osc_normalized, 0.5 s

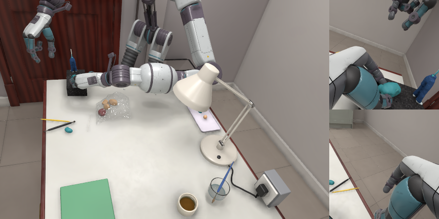R 665 -103 212, 6 24 -97, 99 -15 2, 26, tips 21 26 153, 22 90 155, 9 55 92. L 563 -18 68, -35 -72 -60, -90 44 0, 10, tips 22 -37 153, 23 -81 155, 9 -54 87. Camera 1312 677 808, -72 -23 -65, -44 88 17

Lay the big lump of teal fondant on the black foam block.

[0.000, 0.000, 0.000, 0.000, 0.000, 0.000, 0.56, 0.000, 0.000, 0.000, 0.000, 0.000, 0.000, 0.000, 0.000, 0.000, 0.000, 0.000, 0.000, 0.000, 0.000, 0.000, 0.55, -0.001, 0.048, -0.001, -0.004, -0.022, 0.001, 0.000, 0.001, 0.034]
